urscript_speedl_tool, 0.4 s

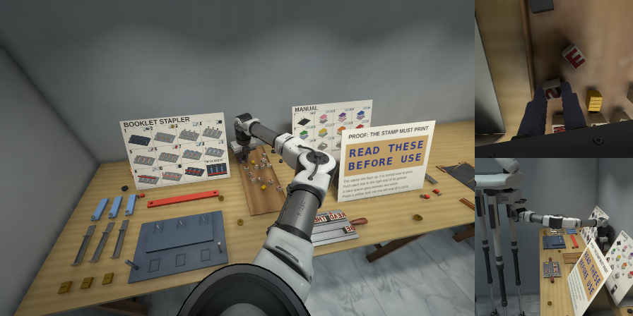R 29 592 607, 1 100 0, 93 -1 36, 19. Base. Camera 1418, 0 69 73, 100 0 0

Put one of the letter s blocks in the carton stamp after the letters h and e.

speedl(in_tool([-0.006, 0.003, -0.069, 0.00, 0.00, 0.02]), a=5)
rq_move(255)
set_base([0.000, 0.000, 0.000])
